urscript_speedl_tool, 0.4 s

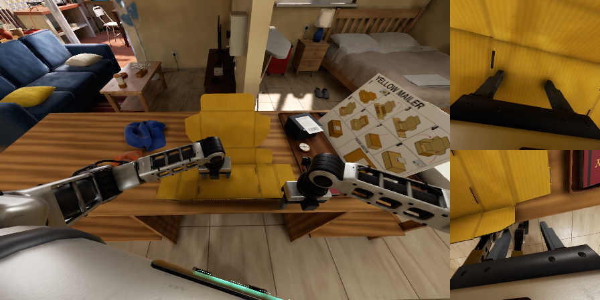R 224 494 181, 0 100 0, 100 0 2, 60. L -36 532 316, 0 98 18, 100 0 1, 85. Base. Head 14 50. Camera 1348, 0 76 65, 100 0 0

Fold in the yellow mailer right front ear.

speedl(in_tool([0.163, -0.032, -0.019, 0.00, 0.00, 0.00]), a=5) # right
rq_move(116) # right
speedl(in_tool([0.000, 0.000, 0.000, 0.00, 0.00, 0.00]), a=5) # left
rq_move(58) # left
set_base([0.000, 0.000, 0.000])
set_head([0.00, 0.00])
